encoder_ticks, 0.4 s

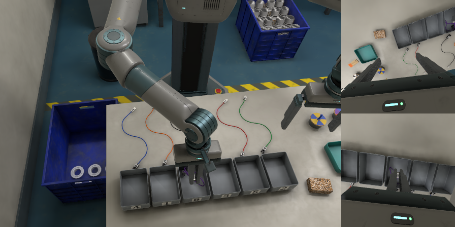R joints 89 8 -95 60 -95 78 -137, 776 -9 63, 16 3 -99, 18 -98 0, 9. L joints 103 45 -91 89 -81 98 -136, 655 313 223, 0 0 -100, 0 -100 0, 128. Torso joints 649. Camera 1101 -78 905, -56 -2 -83, -5 100 1
3058,2134,964,2732,967,2930,493,9,3216,2560,1010,3056,1122,3161,502,128,649

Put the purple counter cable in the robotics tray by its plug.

3020,2063,965,2555,988,2930,386,0,3216,2560,1010,3057,1123,3161,502,128,649
